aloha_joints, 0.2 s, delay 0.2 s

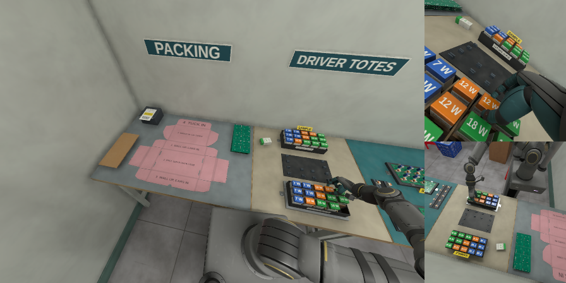R joints 108 64 57 95 -22 36 -49, 337 -359 69, -2 20 -98, 100 -8 -3, 17, tips 12 19 104, 13 59 106, 6 38 53. Torso joints 541. Base. Camera 14 166 753, 62 7 -78, 12 -99 0
[1.893, 1.125, 0.997, 1.655, -0.389, 0.623, -0.860, 0.21, 0.012, 0.019, 0.104, 0.013, 0.059, 0.106, 0.006, 0.038, 0.053, 0.541, 0.000, 0.000, 0.000]

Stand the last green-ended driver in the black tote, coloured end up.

[1.788, 1.031, 1.030, 1.758, -0.430, 0.530, -0.749, 0.40, 0.012, 0.009, 0.104, 0.013, 0.070, 0.106, 0.006, 0.037, 0.059, 0.540, 0.000, 0.000, 0.000]
